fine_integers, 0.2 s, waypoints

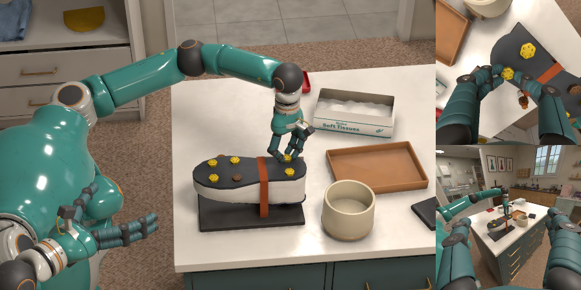R 283 -250 450, 54 84 -7, 84 -54 1, 126, tips 0 -75 146, 12 74 147, -12 74 147. L 561 242 162, 0 0 -100, -69 -72 0, 15, tips 0 17 145, 12 -16 147, -12 -15 146. Base. Camera 603 -1137 1364, -12 75 -65, 99 12 -4
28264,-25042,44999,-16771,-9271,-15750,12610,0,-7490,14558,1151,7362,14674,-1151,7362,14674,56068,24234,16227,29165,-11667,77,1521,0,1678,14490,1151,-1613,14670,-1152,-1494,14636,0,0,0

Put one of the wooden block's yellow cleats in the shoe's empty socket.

28264,-25051,45005,-16770,-9272,-15751,12610,0,-7487,14559,1151,7360,14675,-1152,7360,14675,55995,24302,16127,25547,-18258,73,31,0,1471,14438,1152,-1270,14554,-1152,-1211,14546,-2,-19,0
